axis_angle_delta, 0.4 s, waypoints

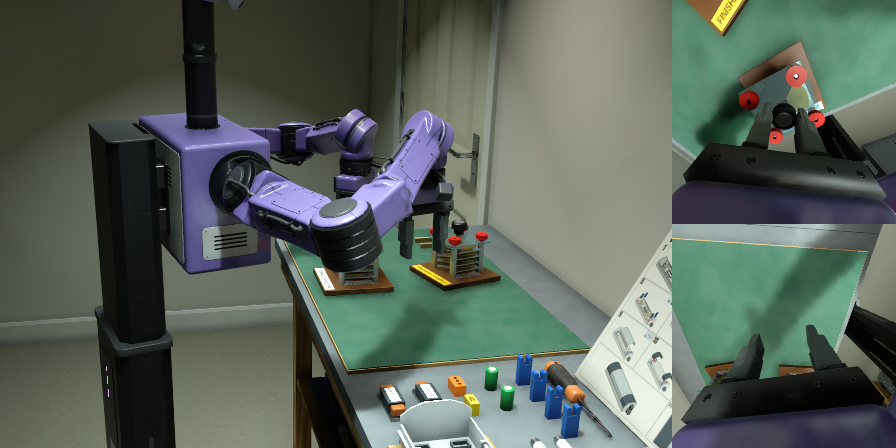R 355 -339 177, 1 0 -100, -100 0 -1, 60. L 357 -69 135, 1 -1 -100, -80 -60 0, 33. Base. Camera -423 -1548 673, 42 85 -30, 90 -44 2

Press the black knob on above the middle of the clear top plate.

right position: 0.2 0.0 -0.1; rotation: 0.12 0.99 0.00 0.2
left position: 0.0 0.1 -0.9; rotation: 0.65 0.70 -0.30 0.9; gripper: 2.3
base: 0.0 0.0 0.0
